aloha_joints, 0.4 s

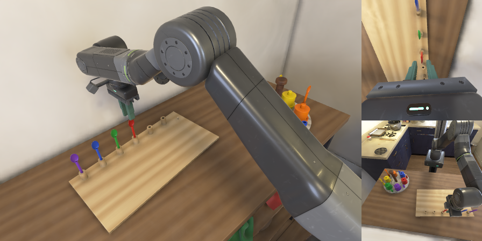R joints -19 61 38 0 80 95, 744 167 150, 0 0 -100, 97 24 0, 24. Torso joints 503. Base. Camera 99 313 631, 68 -36 -64, -52 -85 -7
[-0.331, 1.068, 0.671, 0.001, 1.401, 1.656, 0.22, 0.503, 0.000, 0.000, 0.000]

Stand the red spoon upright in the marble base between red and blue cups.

[-0.331, 1.082, 0.687, 0.001, 1.371, 1.655, 0.22, 0.503, 0.000, 0.000, 0.000]
